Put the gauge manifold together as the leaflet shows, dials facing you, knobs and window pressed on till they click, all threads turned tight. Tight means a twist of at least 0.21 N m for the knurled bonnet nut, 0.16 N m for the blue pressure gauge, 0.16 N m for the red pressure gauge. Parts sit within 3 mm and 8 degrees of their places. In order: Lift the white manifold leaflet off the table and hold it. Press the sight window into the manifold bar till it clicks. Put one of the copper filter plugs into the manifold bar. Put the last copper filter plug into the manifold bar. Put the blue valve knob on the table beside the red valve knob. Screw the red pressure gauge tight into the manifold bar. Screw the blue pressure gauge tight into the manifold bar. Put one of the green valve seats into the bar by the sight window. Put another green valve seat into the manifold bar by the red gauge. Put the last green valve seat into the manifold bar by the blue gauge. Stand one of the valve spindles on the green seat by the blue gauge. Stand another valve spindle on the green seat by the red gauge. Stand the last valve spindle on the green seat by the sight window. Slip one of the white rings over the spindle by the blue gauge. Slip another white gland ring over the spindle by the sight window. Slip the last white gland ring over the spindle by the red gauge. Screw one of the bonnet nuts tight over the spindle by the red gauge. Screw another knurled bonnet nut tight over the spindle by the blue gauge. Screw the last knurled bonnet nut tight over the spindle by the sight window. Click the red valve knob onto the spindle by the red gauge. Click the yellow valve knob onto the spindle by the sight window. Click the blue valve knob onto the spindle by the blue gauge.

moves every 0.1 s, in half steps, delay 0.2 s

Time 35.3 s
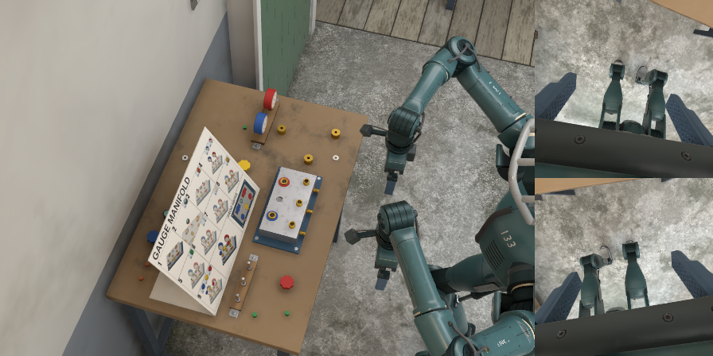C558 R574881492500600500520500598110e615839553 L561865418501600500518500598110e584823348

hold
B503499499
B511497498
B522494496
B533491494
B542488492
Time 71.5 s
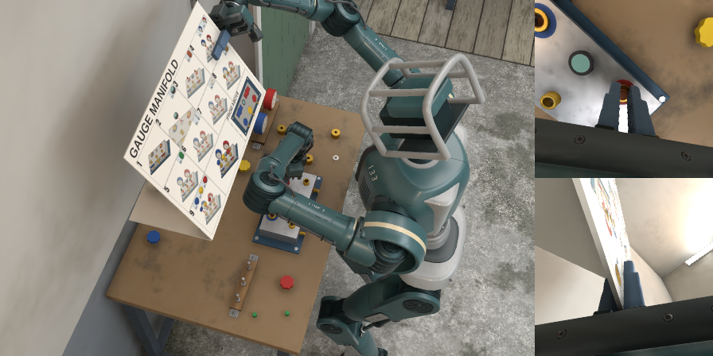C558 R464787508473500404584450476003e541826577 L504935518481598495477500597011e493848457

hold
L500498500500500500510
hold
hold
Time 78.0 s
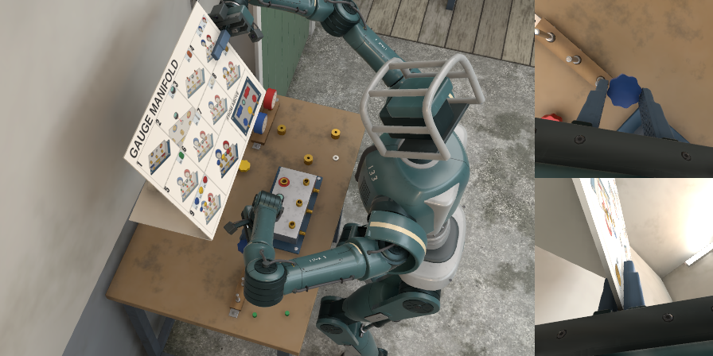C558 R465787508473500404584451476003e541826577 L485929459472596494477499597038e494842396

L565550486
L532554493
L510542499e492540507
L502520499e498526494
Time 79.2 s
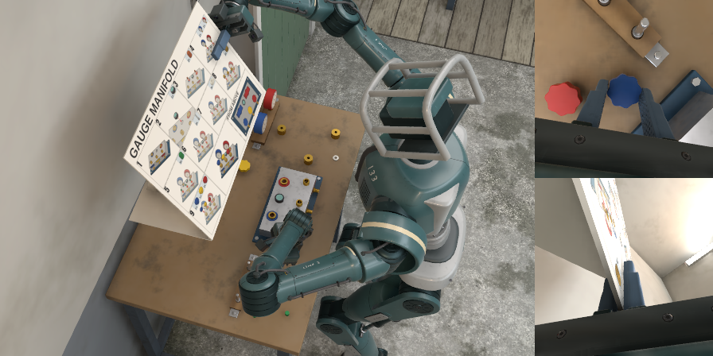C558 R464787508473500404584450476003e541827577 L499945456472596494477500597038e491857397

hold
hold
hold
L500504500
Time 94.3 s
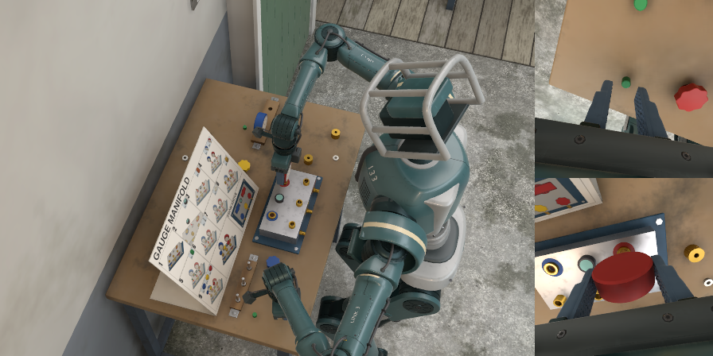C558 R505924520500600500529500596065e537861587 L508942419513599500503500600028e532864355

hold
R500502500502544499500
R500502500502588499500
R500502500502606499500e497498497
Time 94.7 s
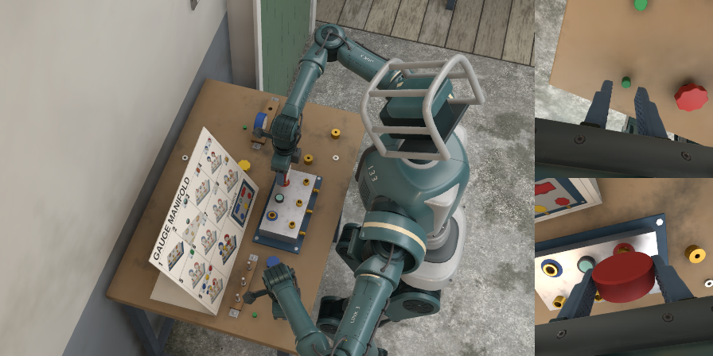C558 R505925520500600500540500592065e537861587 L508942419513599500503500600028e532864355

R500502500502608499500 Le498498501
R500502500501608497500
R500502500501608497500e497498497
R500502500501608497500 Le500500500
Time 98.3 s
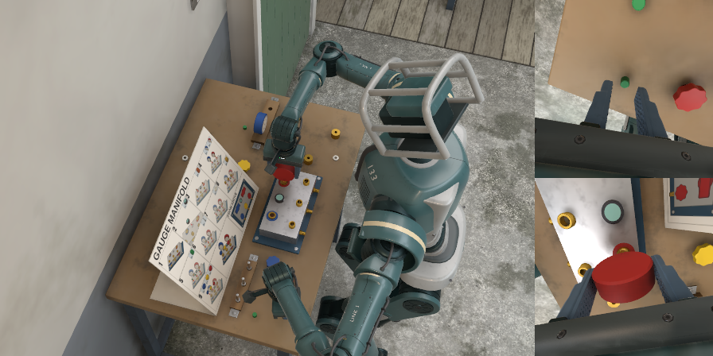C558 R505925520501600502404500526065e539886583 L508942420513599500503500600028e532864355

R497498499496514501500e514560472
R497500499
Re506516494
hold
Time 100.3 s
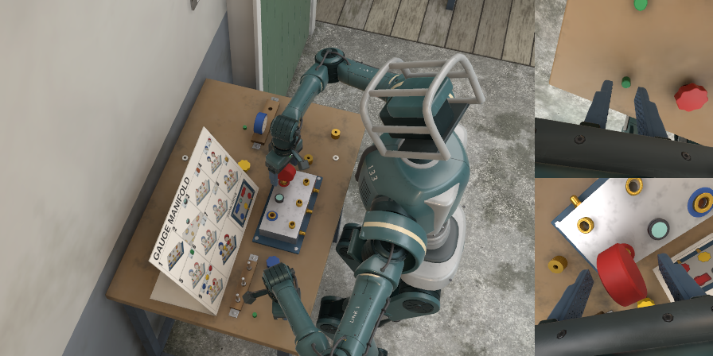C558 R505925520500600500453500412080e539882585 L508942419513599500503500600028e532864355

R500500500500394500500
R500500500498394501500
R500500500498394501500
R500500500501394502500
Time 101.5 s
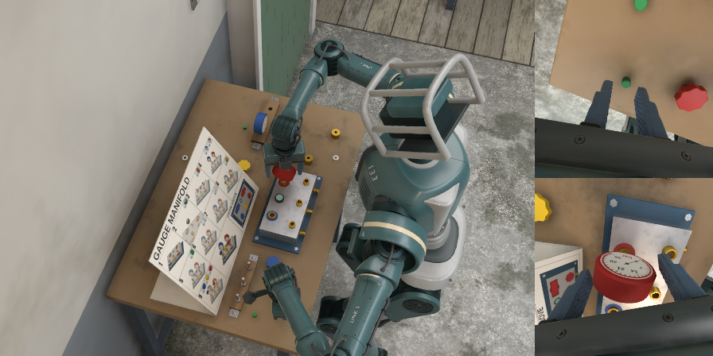C558 R505925520500600501596500529080e538875586 L508942419513599500503500600028e532864355

R500500500500394500500
R500498500500398500500
R500498500500430500500
R500500500500470500500e498488501
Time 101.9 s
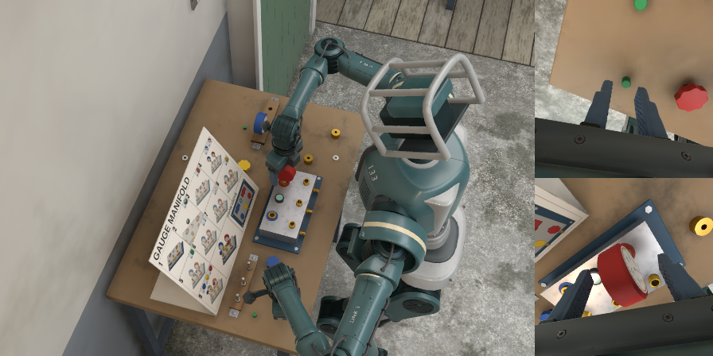C558 R505925520500600500542500591080e538874587 L508942419513599500503500600028e532864355

hold
R500500500500500500460
R500500500500502500460
R500500500500502500460
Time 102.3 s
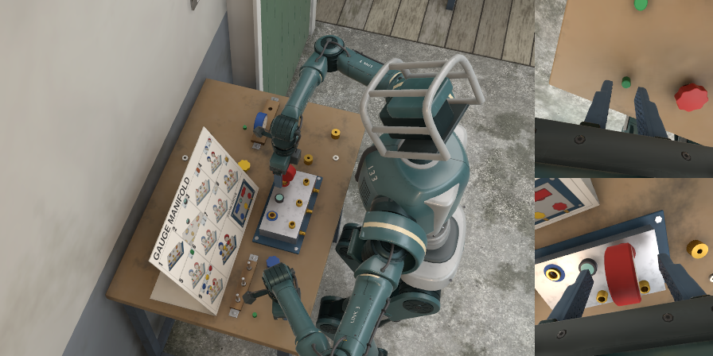C558 R505925520500600500536500593077e538872587 L508942419513599500503500600028e532864355

R500500500500500500460
R500500500500500500460
R500500500500500500460
R500500500500500500460
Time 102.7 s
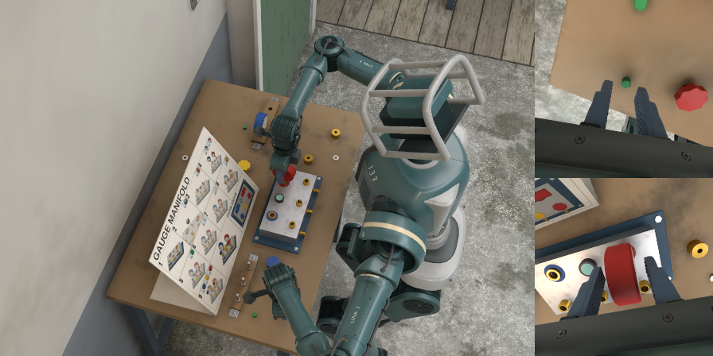C558 R505925520500600500536500593041e538872587 L508942419513599500503500600028e532864355

hold
R500500500
hold
R500500500500502500500
R500500500500536500500
R500500500500578500500
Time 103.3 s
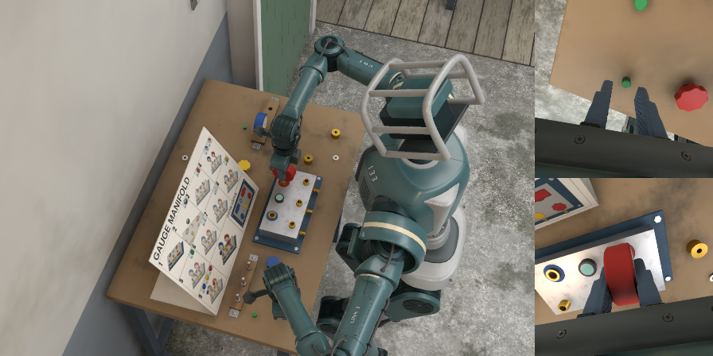C558 R505925520500600500536500593026e538872587 L508942419513599500503500600028e532864355

R500500500500600500500
R500500500500606500500
R500500500500606500500
R500500500500604500500
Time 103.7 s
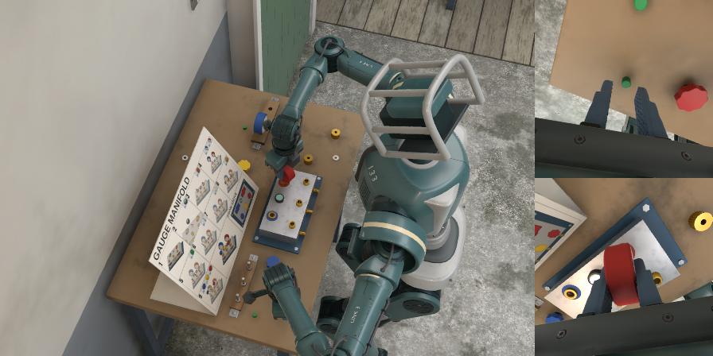C558 R505925520500600500581500559026e538874587 L508942419513599500503500600028e532864355

R500500500500606500500
R500500500499608498500
R500500500499606498500
R500500500499606498500
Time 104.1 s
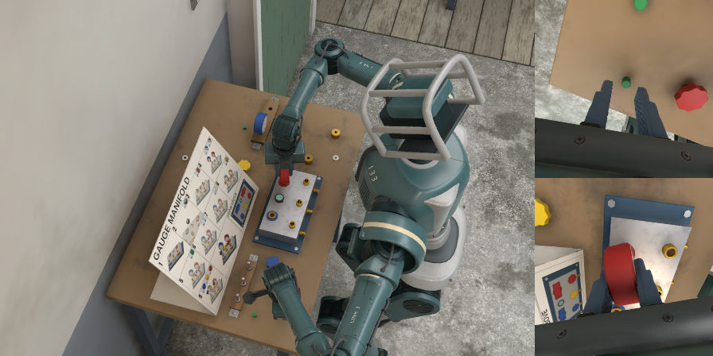C558 R505925520500600500599500485026e538876586 L508942419513599500503500600028e532864355

R500500500499606498500
R500500500499606498500
R500500500499606498500
R500500500499606498500
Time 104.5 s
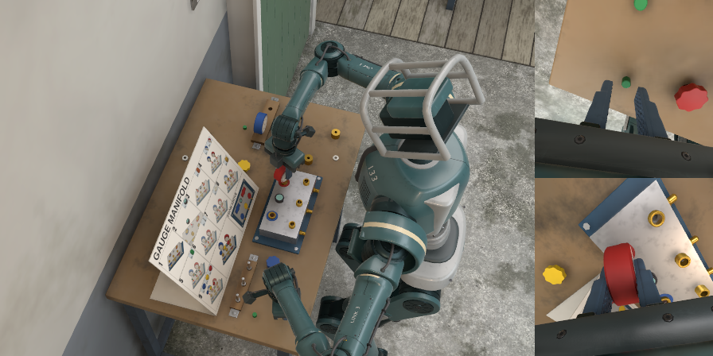C558 R505925520500600501559501420026e538878586 L508942419513599500503500600028e532864355

R500500500499606498500
R500500500497606499500
R499500498497606499500
R499500498497606499500
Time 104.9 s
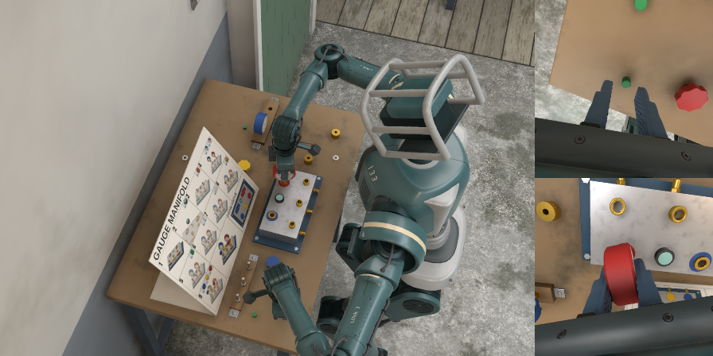C558 R505925520500600501485501401026e539880586 L508942419513599500503500600028e532864355

R499500498497606499500
R500500500497606499500
R500500500497606499500
R499500498497604499500
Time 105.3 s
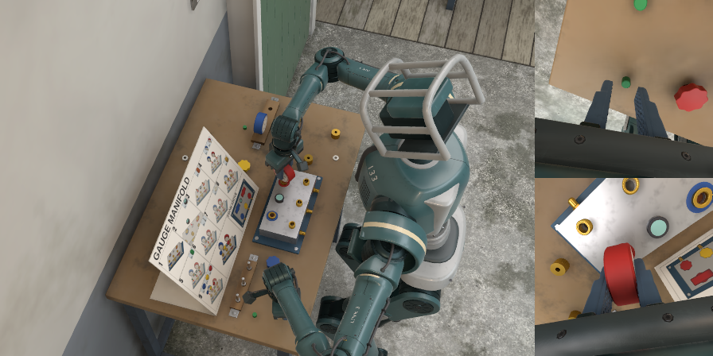C558 R505925520500600501419501441026e539883585 L508942420513599500503500600028e532864355

R499500498497580499500
R499500498498550501500
R499500498498534501500
R500500500498528501500
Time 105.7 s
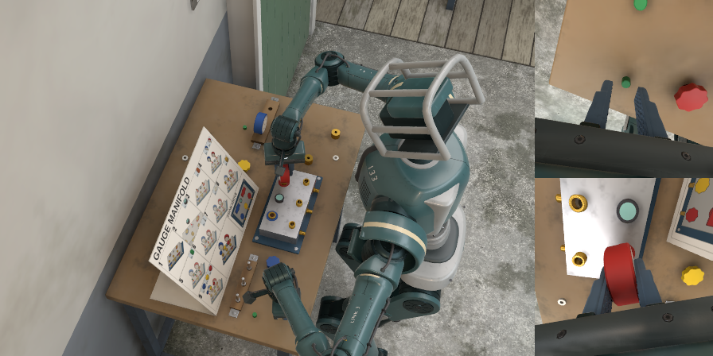C558 R505925520500600501400500502026e539885584 L508942420513599500503500600028e532864355

R499500498498528501500
R497500499498528501500
R497498497496526501500e511558477
R497498499496522501500e520604455
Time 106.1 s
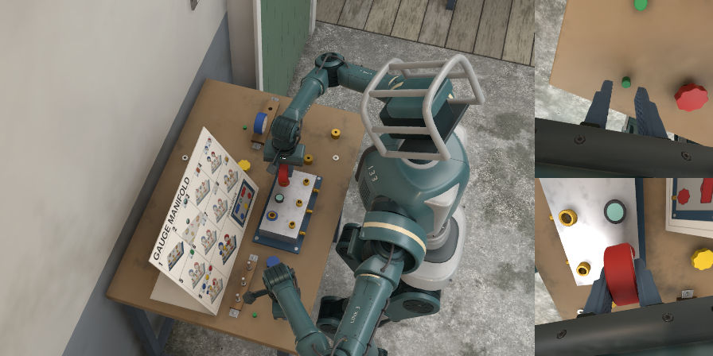C558 R505925520500600501403500526026e539886584 L508942420513599500503500600028e532864355

R497498499496514501500e517576462
hold
hold
hold
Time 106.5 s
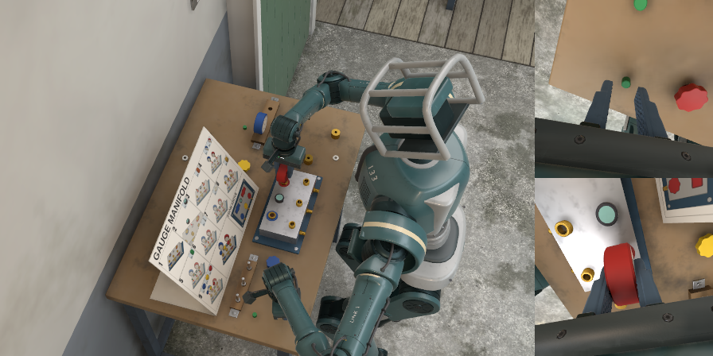C558 R505925520500600501407500536026e542900577 L508942419513599500503500600028e532864355

R497498499498500501540
R497498499498500501540
R500500500498500501540
R501502502498500501540
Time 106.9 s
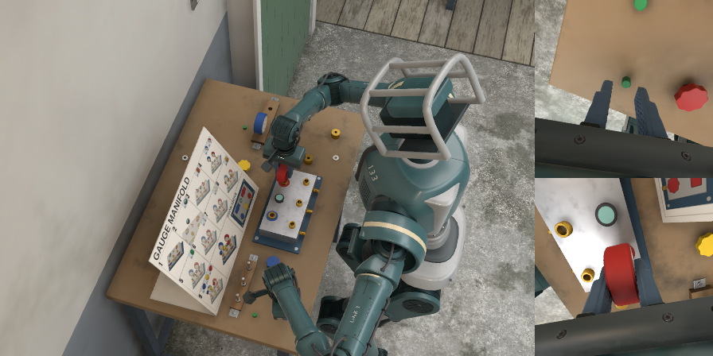C558 R505925520500600501407500537035e541900577 L508942419513599500503500600028e531864355

hold
R500500500
hold
hold
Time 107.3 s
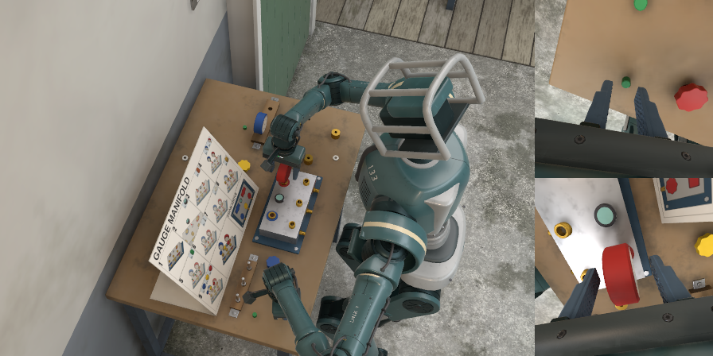C558 R505925520500600500407500537071e542900577 L508942419513599500503500600028e531864355

R502500499500482500500e497484510
R501500497500442500500e488442532
R500500500500410500500e484406544
R501500502500396500500e488418534
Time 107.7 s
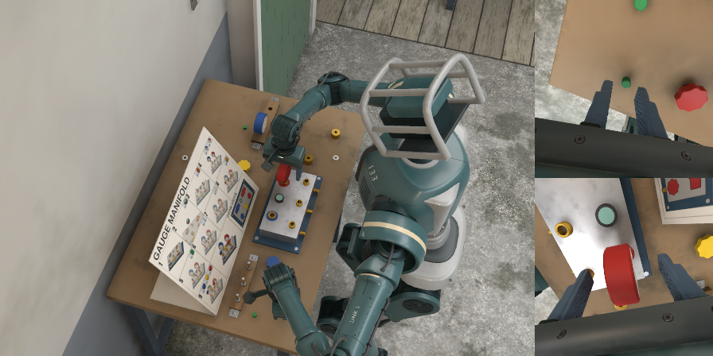C558 R505925520500600500404500527080e541895580 L508942419513599500503500600028e532864355

R501500502500394500500
R500500500500394500500
R498500501500394500500
R500500500500394500500
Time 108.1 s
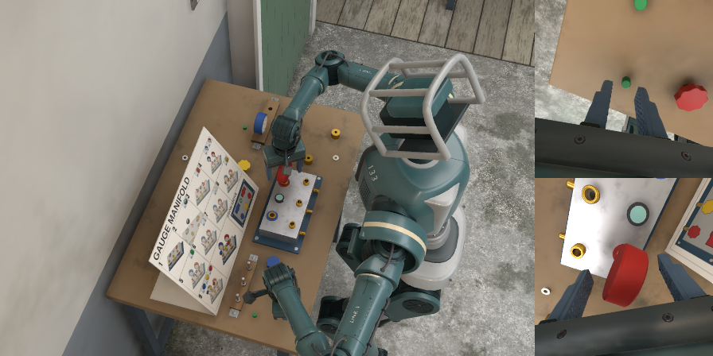C558 R505925520500600500412500453080e539883585 L508942419513599500503500600028e532864355

R500500500498394501500
R500500500498396501500
R500500500501396502500
R500498500501394502500
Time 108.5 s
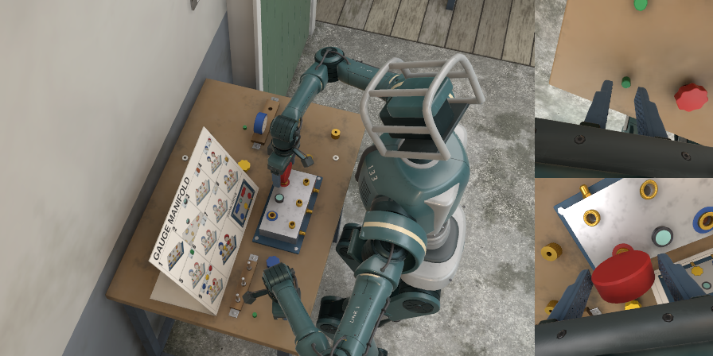C558 R505925520501600500471500404080e539881585 L508942419513599500503500600028e532864355

R500500500500392500500
R500500500500394500500
R500500500500396500500
R500500500500396500500
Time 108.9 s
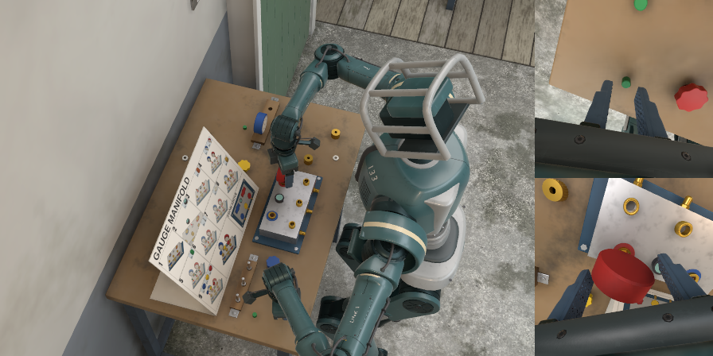C558 R505925520500600500547500412080e538878586 L508942419513599500503500600028e532864355

R500500500498394501500
R500500500498394501500
R500500500500394500500
R500500500501394502500
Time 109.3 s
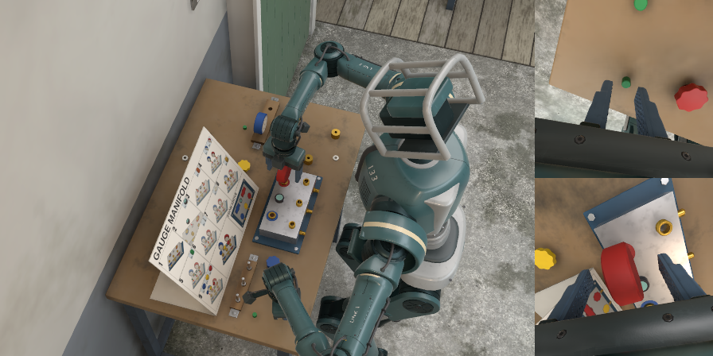C558 R505925520500600500596500471080e538876586 L508942419513599500503500600028e532864355

R500500500501394502500
R501500502500394500500
R500500500500394500500
R500500500500394500500
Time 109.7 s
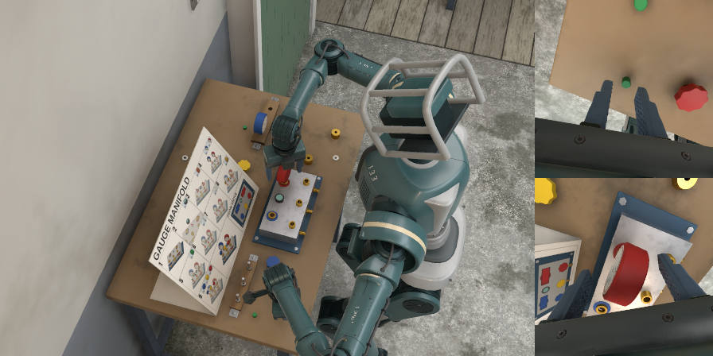C558 R505925520500600500588500547080e538874586 L508942419513599500503500600028e532864355

R500500500500410500500
R500500500500450500500
hold
hold
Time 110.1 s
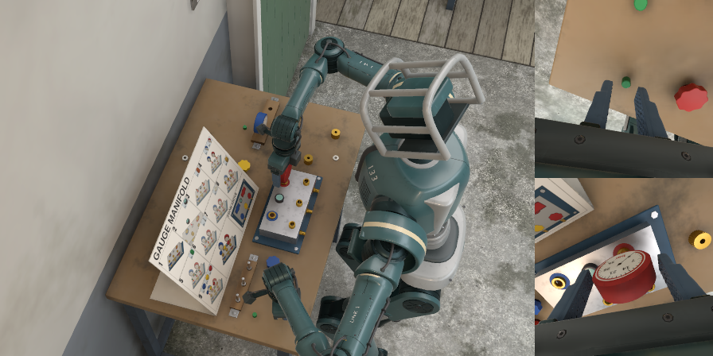C558 R505925520500600500538500592080e538873587 L508942419513599500503500600028e532864355

R500500500500500500460
R500500500500500500460
R500500500500500500460
R500500500500500500460
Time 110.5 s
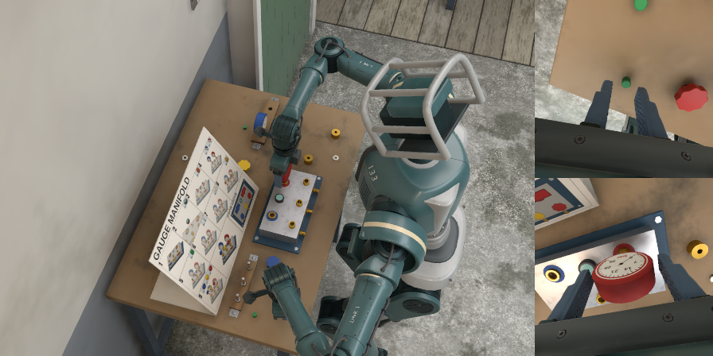C558 R505925520500600500536500593075e538873587 L508942419513599500503500600028e532864355

R500500500500500500490
R500500500500500500490
R500500500500516500490
R500500500500558500500
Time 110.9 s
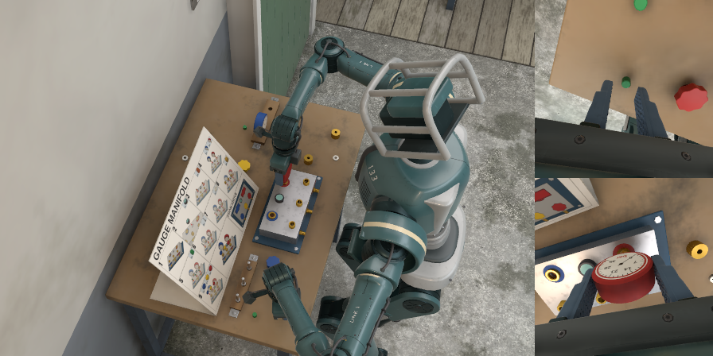C558 R505925520500600500536500593065e538873587 L508942419513599500503500600028e532864355

R500500500500592500500e500500500
R500500500500604500500
R500500500500604500500
R500500500499606498500
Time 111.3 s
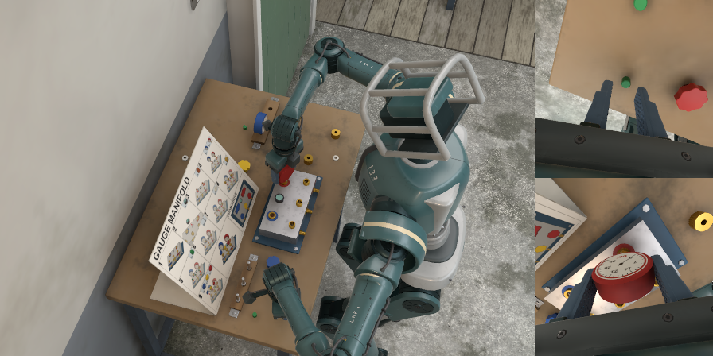C558 R505925520500600500581500559065e538873587 L508942420513599500503500600028e532864355

R500500500499606498500
R500500500499606498500
R500500500499606498500
R500500500499606498500
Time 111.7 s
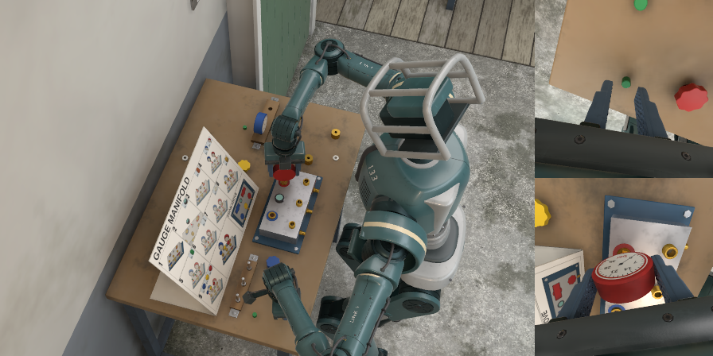C558 R505925520500600501597500475065e538876586 L508942419513599500503500600028e531864355

R500500500499606498500
R499500498499606498500
R499500498497606499500
R499500498497606499500
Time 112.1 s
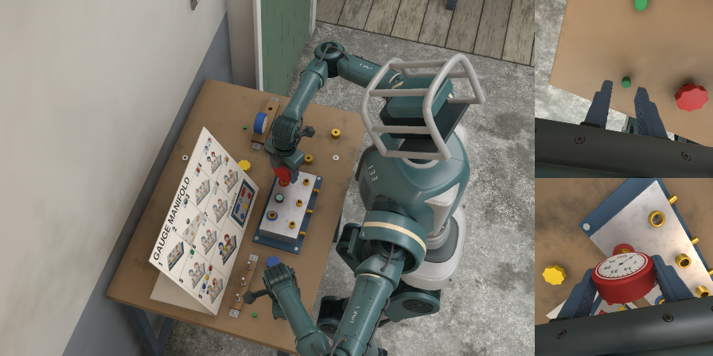C558 R505925520500600501559501419065e538878586 L508942419513599500503500600028e531864355

R500500500497606499500
R500500500497606499500
R499500498497608499500
R499500498497606499500
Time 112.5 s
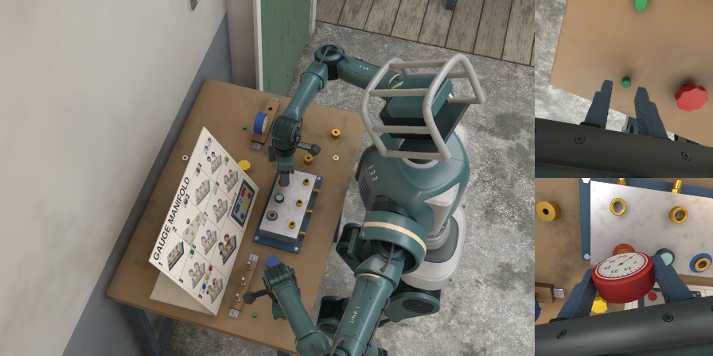C558 R505925520500600501485501401065e539881585 L508942419513599500503500600028e532864355

R499500498497604499500
R498498501498606501500
R498498501498606501500e503506501
R498498501498606501500
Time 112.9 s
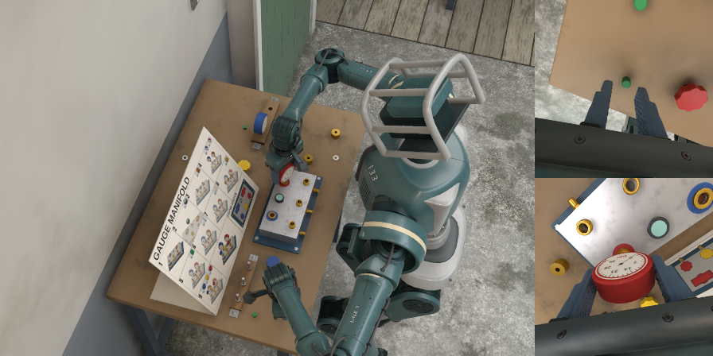C558 R505925520500600501420501440065e539883585 L508942419513599500503500600028e531864355

R498498501498594501500
R498498501498566501500
R498498501498540501500
R498498501498528501500
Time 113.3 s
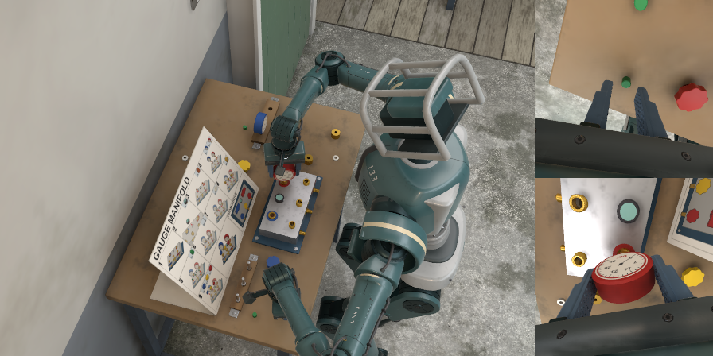C558 R505925520500600501400500502065e539885584 L508942419513599500503500600028e532864355

R498498501498528501500
R498498501498528501500
R497498499498526501500e504520494
R497498497499524503500e513580464
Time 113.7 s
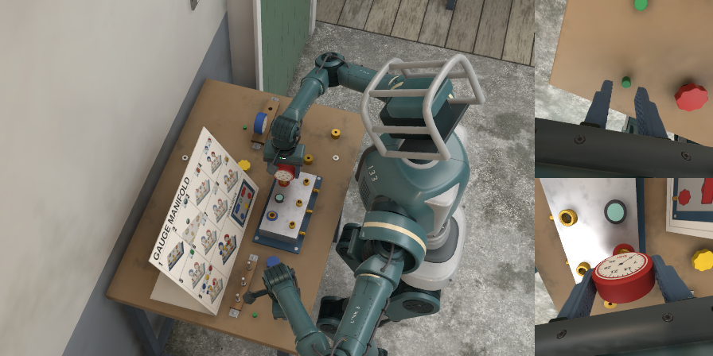C558 R505925520500600501403500523065e539886584 L508942419513599500503500600028e532864355

R497498499498520501500e518598454
hold
hold
R498498501498500501500
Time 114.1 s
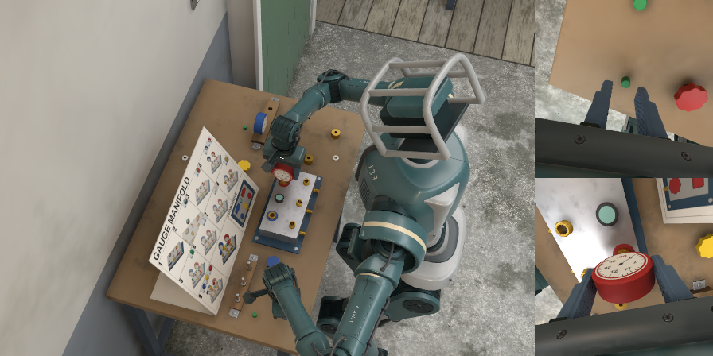C558 R505926520501600501407500536065e542900577 L508942419513599500503500600028e532864355

R497498499498500501515
hold
hold
hold
hold
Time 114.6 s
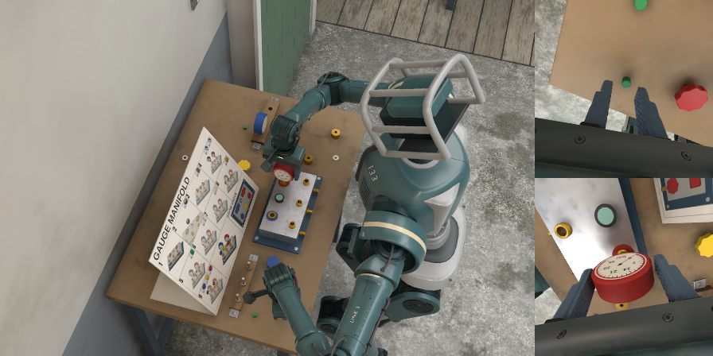C558 R505925520500600500407500537080e542900577 L508942419513599500503500600028e531864355

R502500499500472500500e497478516
R502500499501430502500e487430536
R501500502501402502500e485406543
R501500502500394500500e492428530
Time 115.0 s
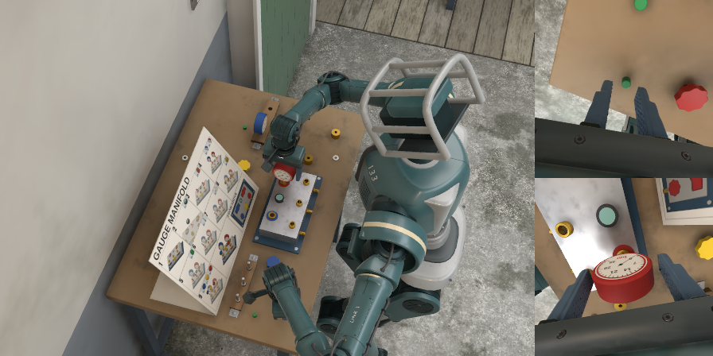C558 R505925519500600500403500522080e540893581 L508942419513599500503500600028e532864355

R500500500499394498500
R500500500500394500500
R500500500500396500500
R501500502500394500500
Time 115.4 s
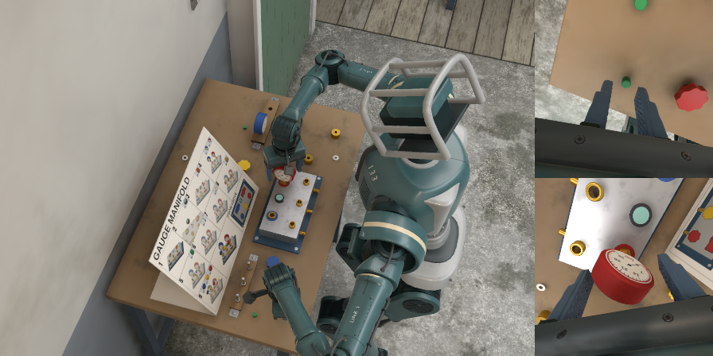C558 R505925520500600500420500440080e539883585 L508942419513599500503500600028e532864355

R500500500500394500500
R500500500498394501500
R500500500498394501500
R500500500501394502500
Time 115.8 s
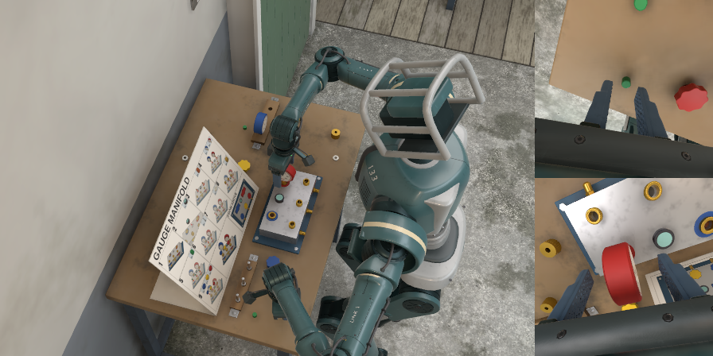C558 R505925520501600500476500403080e539880585 L508942419513599500503500600028e532864355

R500500500501394502500
R500500500500394500500
R500500500500394500500
R500500500500392500500
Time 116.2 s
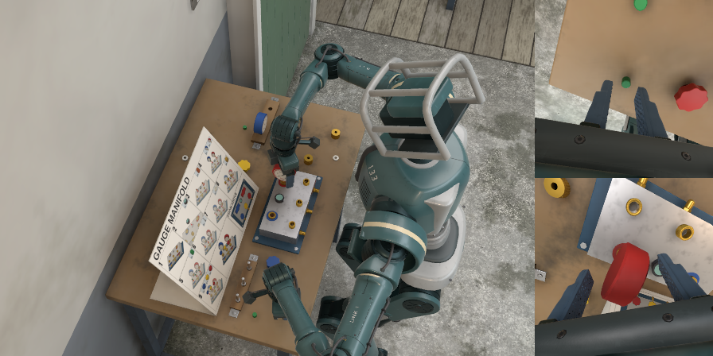C558 R505925520500600500552500414080e538878586 L508942419513599500503500600028e532864355

R500500500498394501500
R500500500498394501500
R500500500500394500500
R500500500501394502500
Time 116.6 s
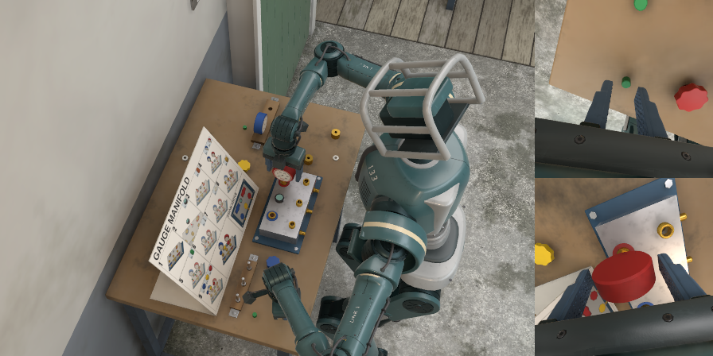C558 R505925520500600500597500477080e538876586 L508942419513599500503500600028e532864355

R500500500501394502500
R500500500500394500500
R500500500500394500500
R500500500500396500500
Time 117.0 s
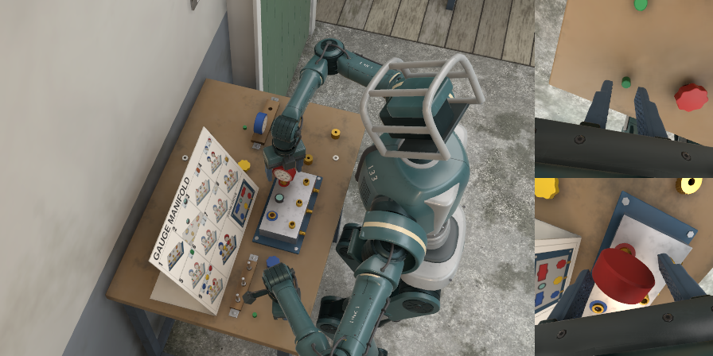C558 R505925520499600500585500552080e538874587 L508942419513599500503500600028e532864355

R500500500500422500500
R500500500500464500500
R500500500500490500500
R500500500500500500460
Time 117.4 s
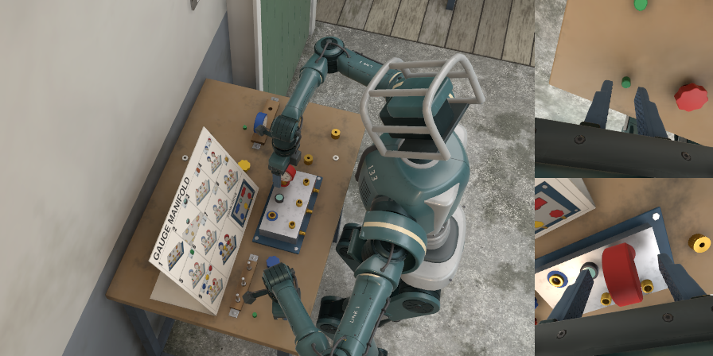C558 R505925520500600500538500593080e538873587 L508942419513599500503500600028e532864355

R500500500500500500460
R500500500500500500460
R500500500500500500460
R500500500500500500460
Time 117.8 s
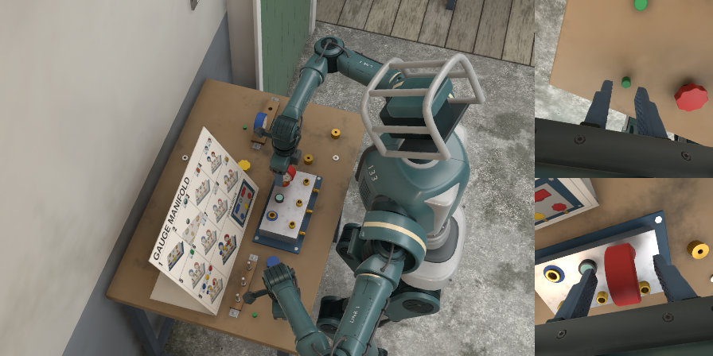C558 R505925520500600500536500593060e538873587 L508942419513599500503500600028e532864355

R500500500500500500460
R500500500500500500462
hold
hold
